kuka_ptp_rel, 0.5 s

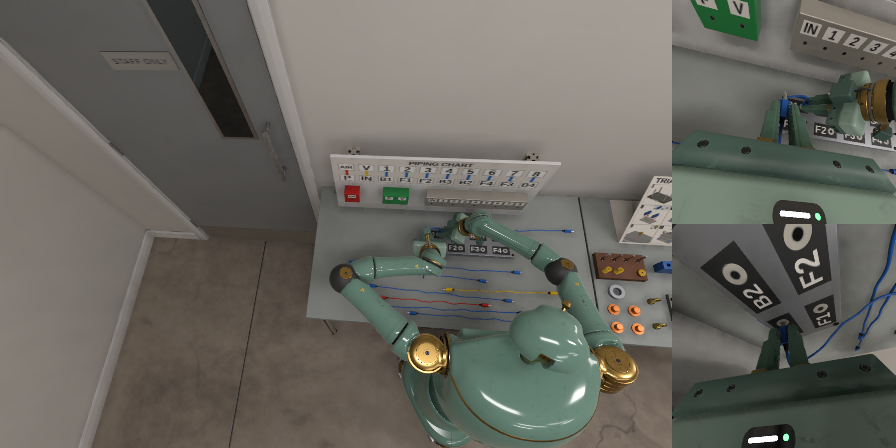R joints 79 -2 -85 56 99 -62 -4, 568 138 53, 15 53 -84, -96 27 0, 13. L joints 103 56 -107 135 61 -88 -64, 500 213 172, 74 -1 -68, -1 -100 0, 13. Torso joints 321. Base. Camera -49 387 1520, 39 11 -91, 9 -99 -8

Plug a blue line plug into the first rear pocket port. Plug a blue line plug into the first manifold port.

R: PTP_REL {A1 -1.37, A2 -0.81, A3 0.11, A4 -2.17, A5 -0.53, A6 1.03, A7 -2.06}
R: GRIP(0.0)
L: PTP_REL {A1 -0.01, A2 0.04, A3 0.01, A4 -0.12, A5 -0.02, A6 0.17, A7 -0.16}
L: GRIP(0.0)
